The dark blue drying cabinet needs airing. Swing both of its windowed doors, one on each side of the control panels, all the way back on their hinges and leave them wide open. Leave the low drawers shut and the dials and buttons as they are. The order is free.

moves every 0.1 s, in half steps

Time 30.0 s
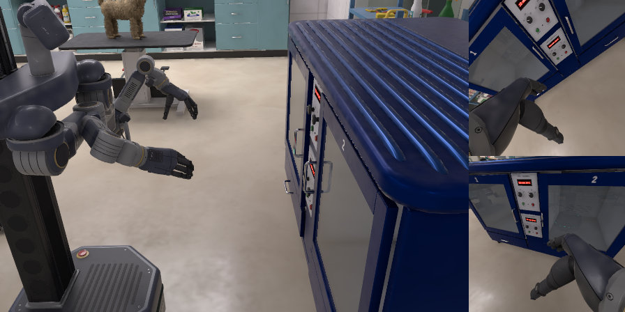C528 R451649511505578562600492501096t515488623i521606624m504606625r487607622l472604602e388620543 L445655628500600500400500501096t515512623i521394624m504394625r487393622l472396602e374665627

R499500497 L498498499t500499500i500501500m500501500r500501500
R522500481503504503500 L512498488498494499500t500491501i500509501m500509500r500509500l500507504
R558502458509510509500 L532496473494486499500t500489501i500513501m500512500r500512500l500509505
R581498447510514511500 L556498459490480498500t500485501i500514501m500512500r500512500l501509504
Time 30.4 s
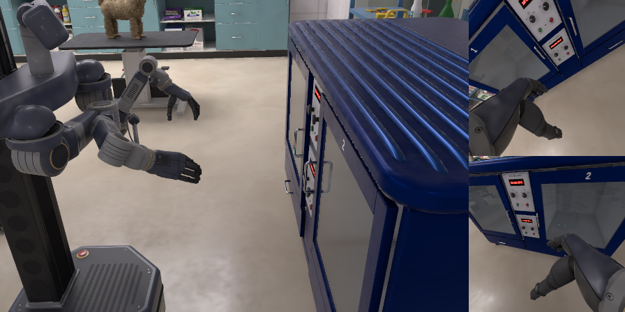C528 R460649506505576565600497496096t515488623i521606624m504606625r487607622l472604602e399620541 L450655624500600496400500493083t515503624i521405625m504403625r488403622l472403606e377665627

R582490449505518509500e589482472 L572504453487476494500t500487500i500512500m500512500r500512500l501510504
R573478456499520506500e558480478 L578508450486474492500t500487500i500512500m500512500r500512500l500508503
R561470462498520505500e539482482 L580510449484472491500t500494500i500509500m500511500r500511500l500510502e552508491
R555462466494520504500e527484488 L585512448483470490500t500494500i500505500m500505500r500505500l500506500e551506484
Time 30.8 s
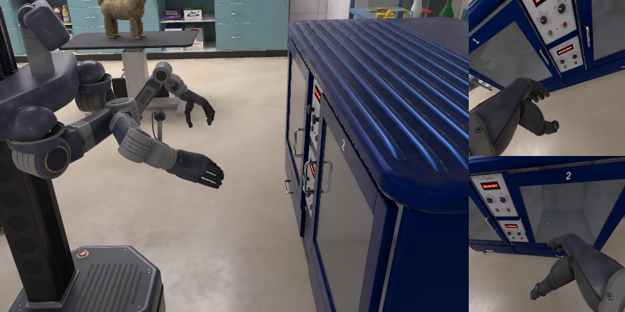C528 R476644496510576564598503482096t515488623i521606624m504606625r487607622l472604602e415616536 L469657613507599486404503473057t515490624i521419626m504417625r488417622l473415610e389666627

R552458468493520501500 L585514448483470490500t500499500i500501500m500500499r500503500l500505500e552508477
R544454471493518501500 L585516448483470488500t500490499i500504499m500501499e551512475
R538450475490518502500 L587516449482470485500t500499500i500501500m500502500l500501500e550512472
R531450479489518500500 L587518449482470485500t500492499i500505499m500504500r500501500e550510472
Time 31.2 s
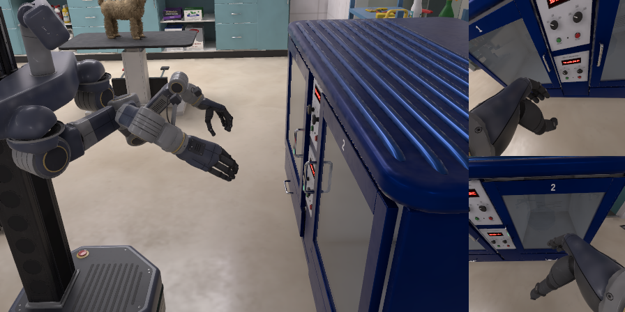C528 R486634490517581557595503468096t515488623i521606624m504606625r487607622l472604602e419612534 L489661601520595475413506451049t515484624i521421625m504419625r488418622l472418609e400668622

R525452483489516500500 L585520448483470488500t500503500i500498500m500501500
R520454485489514500500 L585520448483470488500
R517458488491514500500 L585520448484470486500m500500501
R513464491492512499500 L583522448484472486500
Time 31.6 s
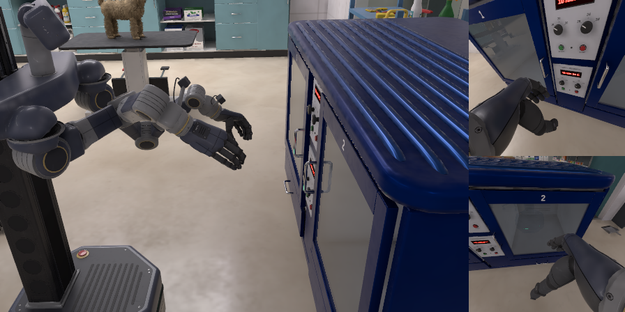C528 R491624487523585548590500457096t515488623i521606624m504606625r487607622l472604602e420610533 L508666589534589470427505432051t515486624i521420625m504420625r488419622l472417609e412669614

R508472493494508499500 L583522448484474486500e549494465
R504482495496504498500 L583522448486474487500e551490466
R502492496 L581522447489474486500e553488460
L580524444489474486500
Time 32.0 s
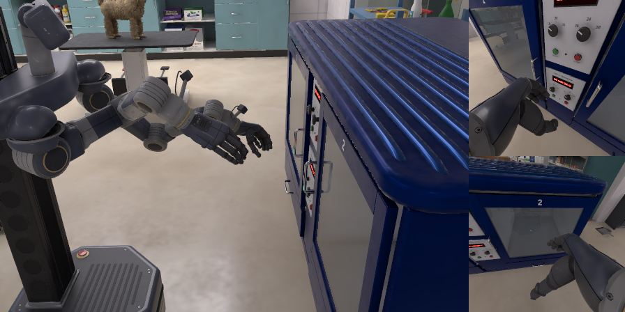C528 R492621486525586545589498455096t515488623i521606624m504606625r487607622l472604602e420610533 L528671577548582469441504419052t515486624i521420625m504420626r488419622l472417609e424667606

R498498499500500500500 L578524445489476486500
L572524447488476488500
L565522448489476486500
L553520451491478487500
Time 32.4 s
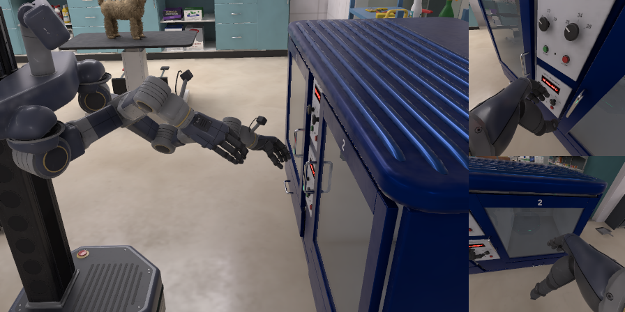C528 R492621486525586545589498455096t515488623i521606624m504606625r487607622l472604602e420610533 L544676565561574471457501410052t515486624i521420625m504420626r488419622l472417609e435664594

L540518459492480488500
L525512474495486491500
L509504491498494495500
hold
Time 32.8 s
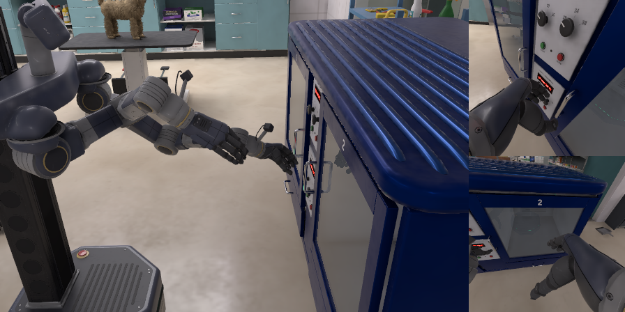C528 R492621486524586545589498455096t515488623i521606624m504606625r487607622l472604602e420610533 L549678560567569474464500407051t515486624i521420625m504420626r488419622l472417609e439662587

hold
hold
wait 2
R497500497 L498498499
hold
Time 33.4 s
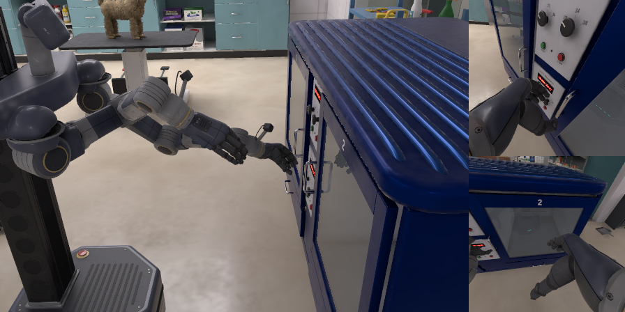C528 R492621486524586545589498455096t515488623i521606624m504606625r487607622l472604602e420610533 L549678561567569474464500407051t515486624i521420625m504420626r488419622l472417609e439662587

hold
L501500498t500499500i500501500m500501499r500501500l500501500
L517508492500498500500t500495500i500505500m500506499r500505500l500505500e518482490
L535520485m500505500
L545524483t500495500i500505500m500504500r500505500l500505500
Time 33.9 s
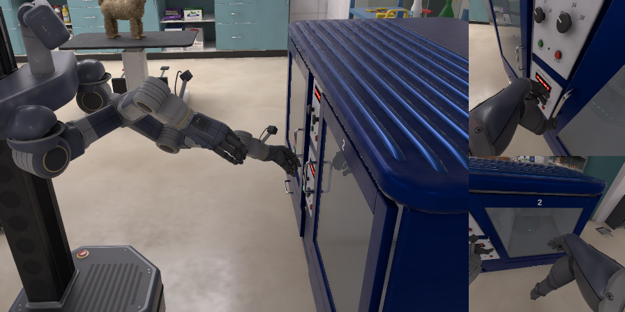C528 R492621486525586545589498455096t515488623i521606624m504606625r487607622l472604602e420610533 L553681559567570475465500406044t515483624i521423625m504424625r488423622l472421609e442659585

L543524482t500496500i500504500m500504500r500505500l500505500
L533518486i500504500m500505500r500505500l500505500
L522512490t500497500i500504500r500505500l500505500
L511504496t500497500i500504500m500504500r500505500l500505500
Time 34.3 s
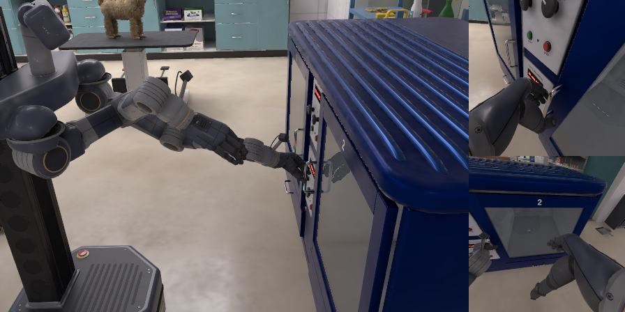C528 R492621486524586545589498455096t515488623i521606624m504606625r487607622l472604602e420610533 L561686556567570475465500406035t515479624i521428625m504429625r488429622l472427609e446653578

Lt500497500i500504500m500505500r500505500l500505500
Lt500497500i500504500m500505500r500505500l500505500
Lt500496500i500504500m500505500r500505500l500505500
Li500504500m500505500r500505500l500505500
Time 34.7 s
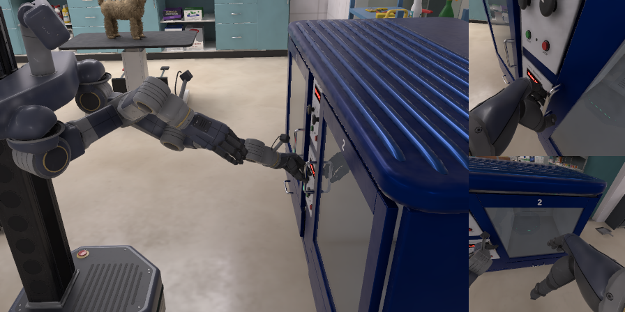C528 R492621486524586545589498455096t515488623i521606624m504606625r487607622l472604602e420610533 L561686556567570475465500406027t515476624i521433625m504435625r488435622l472433609e447653578

Lt500496500i500504500m500505500r500505500l500505500
Lt499496500i500504500m500505500r500505500l500505500
Lt499496500i500504500m500499500r500505500l500505500
Lt500496500i500504500m500499499r500505500l500505500
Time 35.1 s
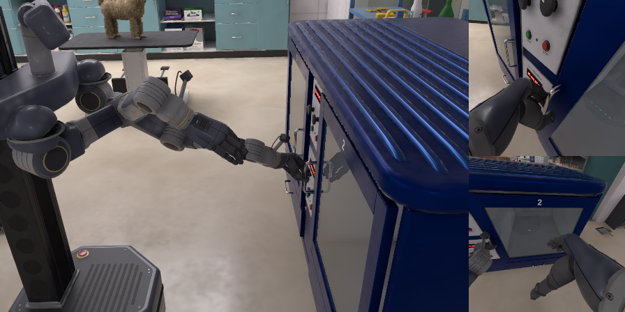C528 R492621486524586545589498455096t515488623i521606624m504606625r487607622l472604602e420610533 L561686556567570475465500406018t515471624i521438625m504438626r488441622l472440609e447653578

Lt500496500i500504500r500505500l501505500
Lt500496500i500504500r500505500l501506500
Lt500496500i500504500r500505500
Lt500496500i500504500m500499500r500502500l500503500
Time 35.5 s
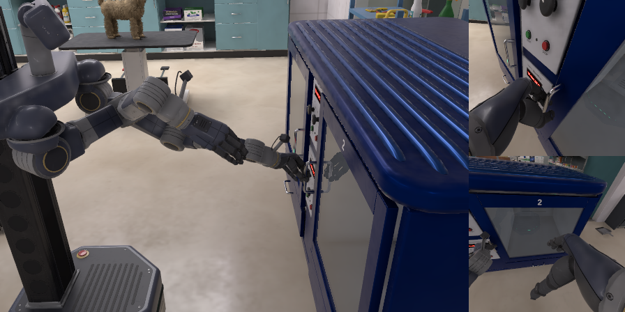C528 R492621486524586545589498455096t515488623i521606624m504606625r487607622l472604602e420610533 L561686556567570475465500406012t515467624i521443625m504437625r487446622l473446609e447653578

Lt500496500i500505500r500500499
Lt500496500i500505500
Lt500496500i500500499r500499500
Lt500496500i500499499
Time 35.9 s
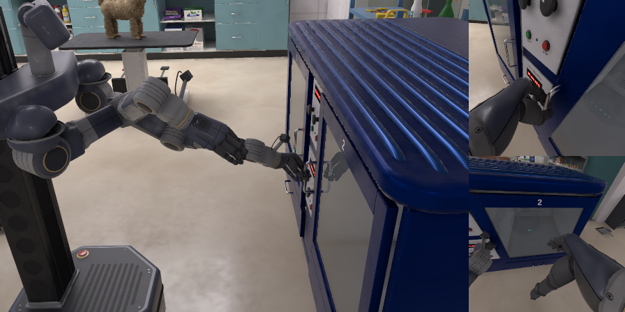C528 R492621486524586545589498455096t515488623i521606624m504606625r487607622l472604602e420610533 L561686556567570475465500406006t515462624i521445626m504436625r488446621l472447609e447653578

L485498495500498500500t500496500
L469498497500494500500t500498500i500501500r500499500l500497500
L449498497500492500500t501491496i499508498m500503499r500500499l500496500
L431500493498490499500t502480491i498517494m500507498r500501499
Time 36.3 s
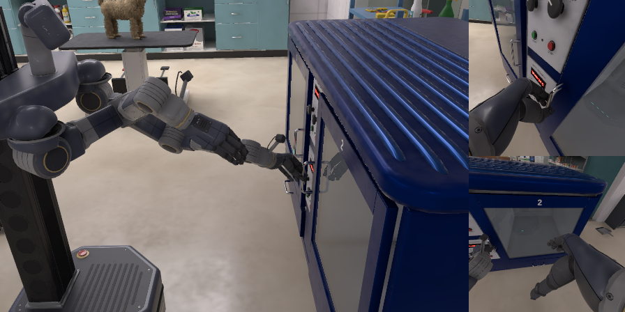C528 R492621486524586545589498455096t515488623i521606624m504606625r487607622l472604602e420610533 L556685555568569477468500405006t516457624i522436628m504436625r487446622l472445609e444657580

L410500486499488497500t504470483i497527489m500509496r501503498e460548519
L395500481501486498500t504472484r501503499e456548515
L392500477501484498500m501508497e454546504
L393500474501484498500t505472484i489520491m501509497r500501500e459540494
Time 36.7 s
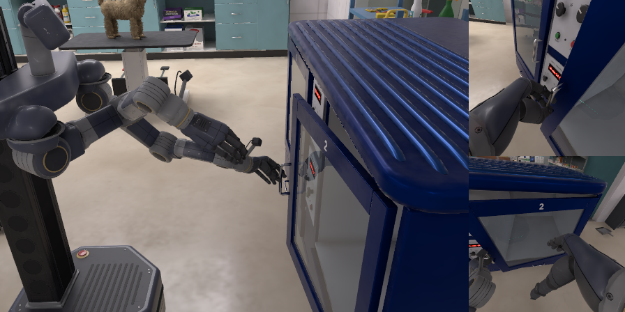C528 R492621486524586545589498455096t515488623i521606624m504606625r487607622l472604602e420610533 L534686552571568484478500402000t515456622i531443626m504438624r488449620l472443609e434668583

L394498467501484498500i489520491e464534488
R498498499 L395500466501482498500t506472485r500501500e466530483
L407504467501484498500e471524481
L425506472500488500500e480516482
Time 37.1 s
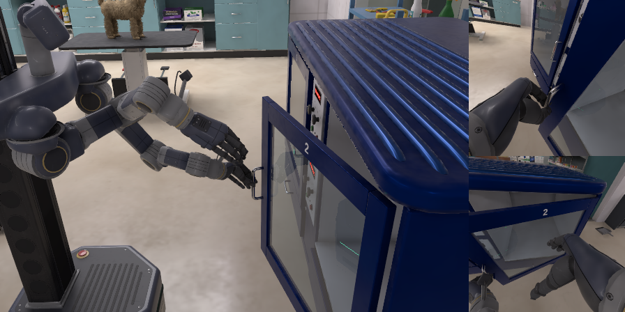C528 R492621486525586545589498455096t515488623i521606624m504606625r487607622l472604602e420610533 L512685545574567493490500400003t511456622i517440626m504437624r488450620l472443609e427674580

L444506479500490500500t511471484i503523491e487510485
L457506483500492500500
L476504489
L491498496
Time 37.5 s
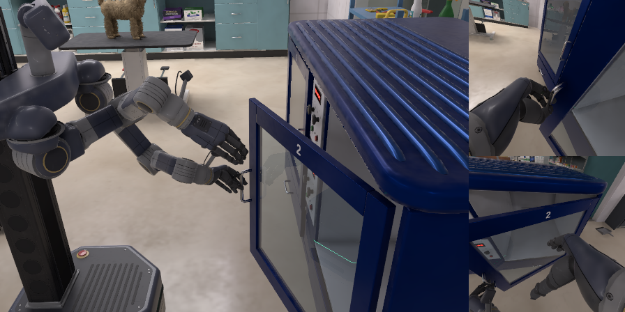C528 R492621486524586545589498455096t515488623i521606624m504606625r487607622l472604602e420610533 L503686542574567497496500400001t517456623i531443626m505438624r488450620l472443609e424676577

L498496499501500498500i488521491
hold
Rt500502501i500498501m500498500r500498500l500498501 Lt504475487m500507497
Rt500506502i500497501r500496500l500497502 Lt502489496i493510497m500503499
Rt500501500i500499500r500499500l500499500 L499494497t500501500i500499500m500499500
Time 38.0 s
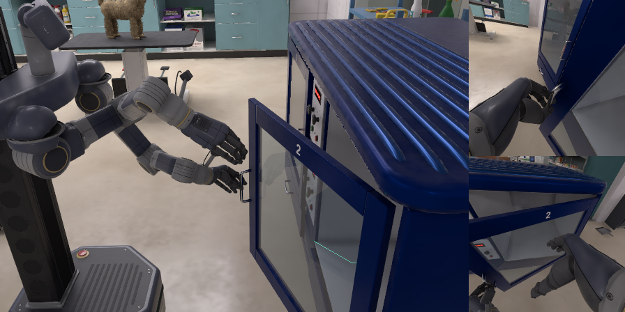C528 R492621486524586545589498455096t515491624i521603625m504605625r488604622l472602603e420610533 L503686542574567496496499400002t517457623i530442626m504438624r488450620l472443609e424676577

Rt500502501i500498501m500497500r500498500l500499501 L499492497t500502500i501499500m500498500r500498500l500498500
L499492497t501503500i502498499m500496500r500496500l500496500
Rt500501500 L498492499t501504500i502498499m500496500r500495500l500495500
L496494498t500514500i499488499m500489500r500489501l501491500
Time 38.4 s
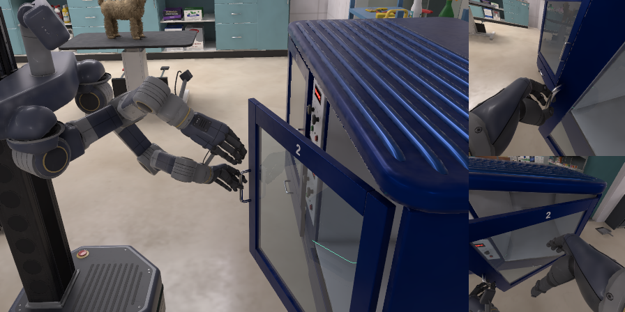C528 R492621486525586545589498455096t515491624i521602625m504602625r488603622l472601604e420610533 L503684542574567497496500400009t517461623i532439626m504433625r488446620l472439609e425676577

L493494497t499522501i496482499m500484500r500479501l498482500
L489492495t498523501i494482500m500483501r499476501l500482500e494504493
L471496502499504502500i493489500m500491501l500486500e468520499
L449504512496512505500t499508500i495496500m500499500l501492499
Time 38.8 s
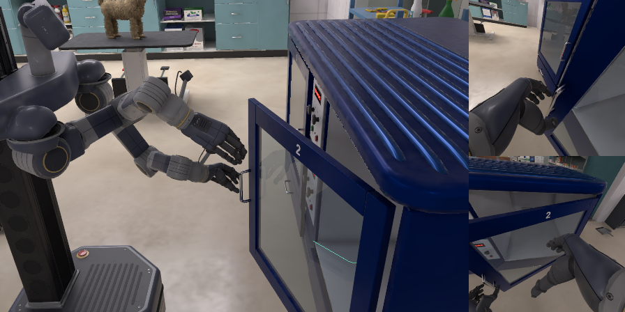C528 R492621486524586545589498455096t515491624i521602625m504602625r488603622l472601604e420610533 L498684542573568494493499400051t515484624i525420625m504416625r488421621l472419610e422678576

R508486506499502497500 L450504532497512507500i495499500m500503500r500497500
R524470515497506497500 L466498555498508510500t500502500
R542460523497510497500 L488494569498508510500i498500500
R552456530497512497500e500492500 L508492578499506508500
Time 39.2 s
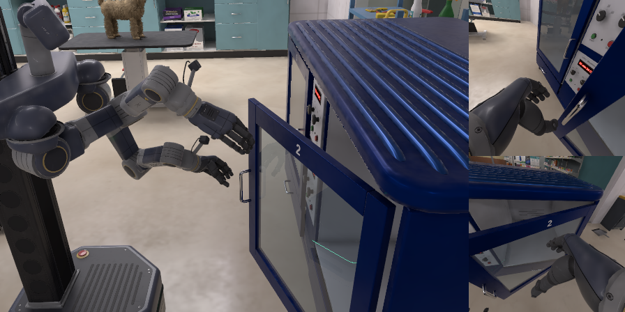C528 R499614490529586542587496450096t515491624i521602625m504602625r488603622l472601604e420610533 L493684554568573487486496401052t515487624i521419625m504419625r488419621l472417609e409683582

R560452536498512495500 L526492584499506506500
R567448541499512493500 L539492588500508504500
R572448544499514493500 L550494588501508503500e500498529
R574448545501514494500 L560494586502510501500e513492534
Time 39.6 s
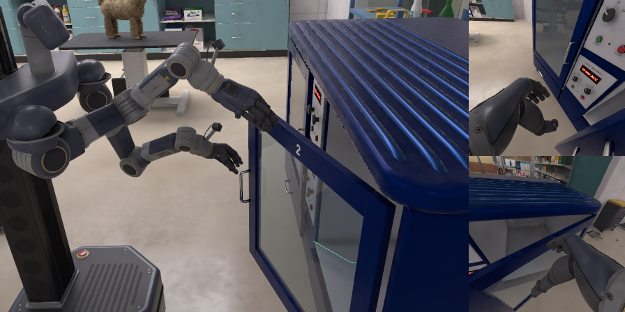C528 R515603499536585538581492442096t515491624i521602625m504602625r488603622l472601604e423608531 L503682573564575483480495402052t515487624i521419625m504420625r488419621l472417609e405683588

R572456544502514496500 L566494582503510499500e517488534
R571466543502514496500 L567492579501512498500e520482533
R569482542502514496500 L567494579499512497500e524480535
R564498542503514499500 L567494579500510496500e527476537
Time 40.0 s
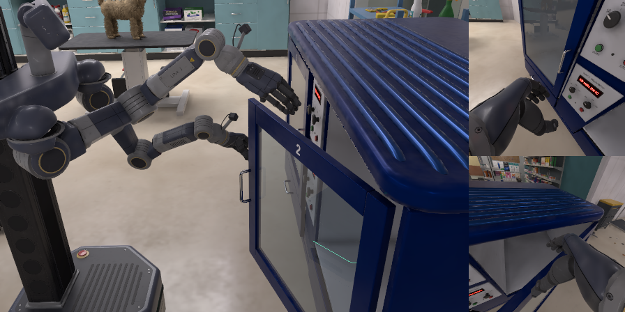C528 R532598509541585534574491433096t515491624i521602625m504602625r488603622l472601604e429604526 L518682591563574477471496404052t515487624i521419625m504420625r488419621l472417609e410680595

R557518539502514501500 L568492577500510496500
R551532534503512503500 L567490579500508496500
R544540529504510506500 L566490578501506494500
R538544524503510508500 L565490580502506495500
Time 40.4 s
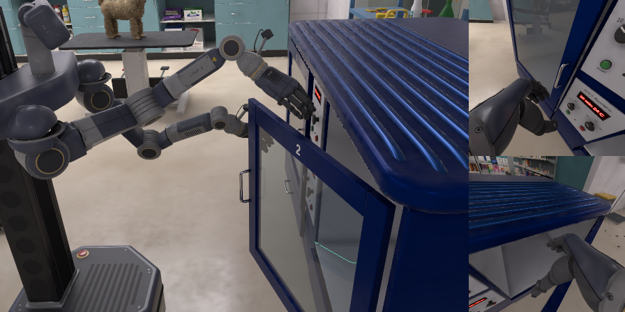C528 R543605516540586532568495427096t515491624i521602625m504602625r488603622l472601604e436604520 L533680609564572473464497407052t515487624i521419625m504420625r488419621l472417609e417673603

R527542519503508508500 L562490581502506495500
R516536514503508508500 L560488580501504494500e539454535
R503528508502508510500 L554488575501502494500
R495518502502506510500 L546486567502500495500
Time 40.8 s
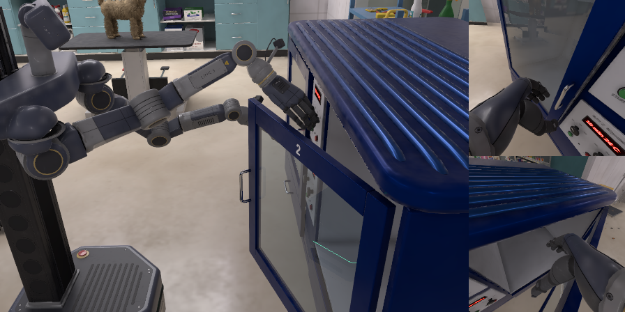C528 R546613520535588531563501423096t515492624i521602625m504602625r488603622l472601604e440604515 L546678627566570472461499408052t515487624i521419625m504420625r488419621l472417609e425664610

R495508498502504505500 L528488541
L509494513
hold
Rt501500500
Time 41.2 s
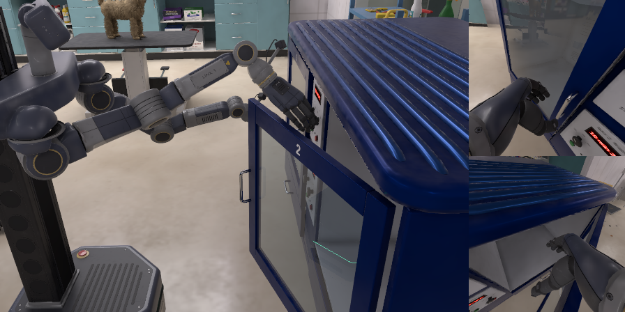C528 R546614519535589531562503422095t515492624i521602625m504602625r488603622l472601604e441604514 L549677631567569473462500408052t515487624i521419625m504420625r488419621l472417609e428660611

Rt500499500
hold
L498498495
R495498498
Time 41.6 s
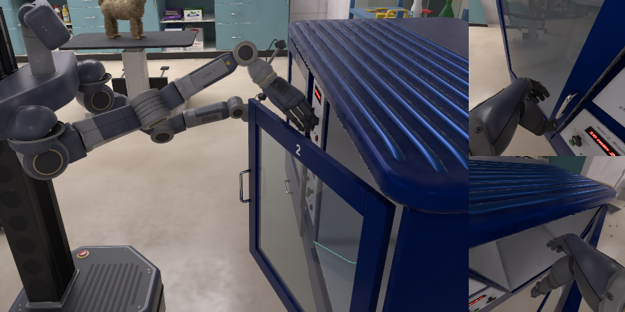C528 R546614519535589531562503422096t515491624i521602625m504602625r488603622l472601604e441603514 L549677630567569473462500408052t515487624i521419625m504420625r488419621l472417609e428660611

L500498496
hold
hold
hold
L519512491t500495500i500505500m500505500r500505500l500507500
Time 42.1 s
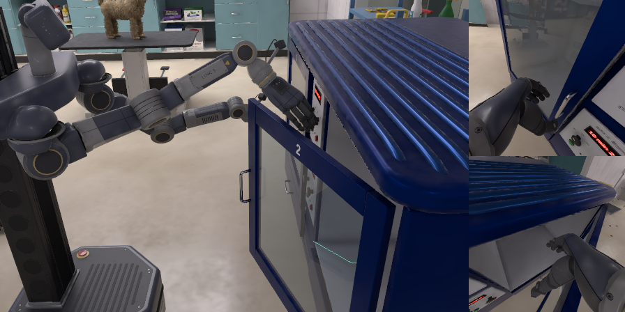C528 R546614519535589531563503422096t515491624i521602625m504602625r488603622l472601604e441604515 L549677630567570473462500408052t515487624i521419625m504420625r488419621l472417609e428660611

L540528485
L546530481t500495500i500505500m500505500l500507500
L542526480t500496500i500505500m500505500r500505500l500506500
L532518484t500496500i500505500m500505500l500506500
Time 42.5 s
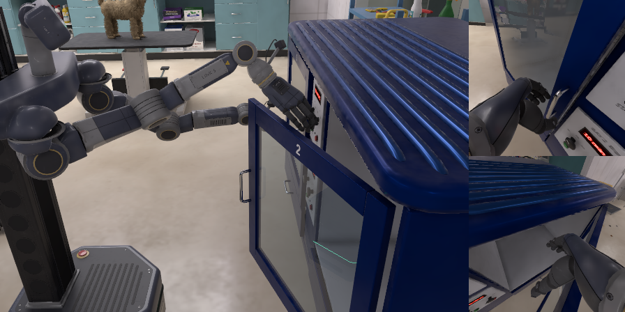C528 R546614519535589531562503422096t515491624i521602625m504602625r488603622l472601604e441604515 L559684627566570472462500408041t515482624i521425625m504426625r488425621l472425609e436655606

L520510489i500505500m500505500r500504500l500506500
L510502493t500496500i500505500m500505500r500504500l500505500
L502498496i500505500m500505500r500504500l500505500
Lt500496500i500505500m500505500r500504500l500505500
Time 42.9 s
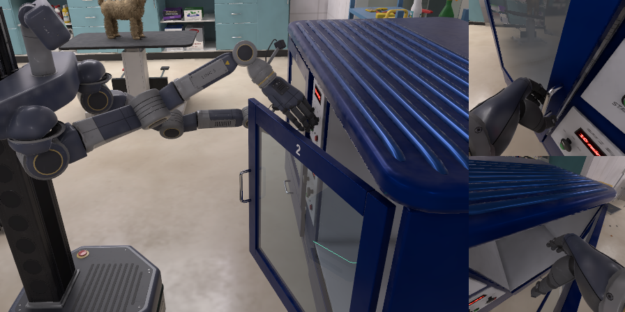C528 R546614519535589531563503422096t515491624i521602625m504602625r488603622l472601604e441604515 L562686625567569473462500408030t515477624i521432625m504432625r488430621l472432609e439653604

Lt500496500i500505500m500505500r500504500l500505500
Lt500496500i500505500m500505500r500504500l500505500
R497498497502500501500 Lt500496500i500505500m499505500r500504500l500505500
R487500494502504505500 Lt500496500i500505500m499505500r500504500l501504500
